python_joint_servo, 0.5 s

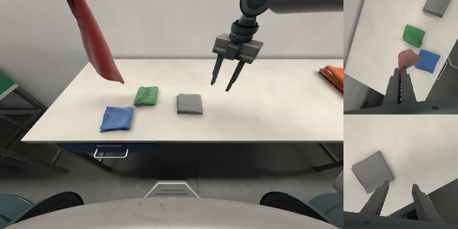R joints 125 42 -110 114 -65 84 -74, 518 -201 990, 0 0 -100, -63 -77 0, 55. L joints 141 40 -101 85 117 -105 -13, 570 280 1261, 24 0 -97, -84 -51 -21, 3. Torso joints 570. Base. Head 0 52. Camera 129 2 1288, 61 0 -79, 0 -100 0
right.servo_j([2.187, 0.725, -1.925, 1.997, -1.130, 1.460, -1.289])
right.gripper.move(0.055)
left.servo_j([2.462, 0.698, -1.757, 1.489, 2.045, -1.840, -0.226])
left.gripper.move(0.003)
torso.move(0.570)
base.move(0.000, 0.000, 0.000)
head.move(0.000, 0.907)

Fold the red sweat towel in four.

right.servo_j([2.187, 0.724, -1.925, 1.997, -1.130, 1.459, -1.288])
left.servo_j([2.463, 0.696, -1.758, 1.489, 2.043, -1.844, -0.228])
left.gripper.move(0.000)
base.move(-0.005, -0.133, 0.003)
head.move(-0.001, 0.907)
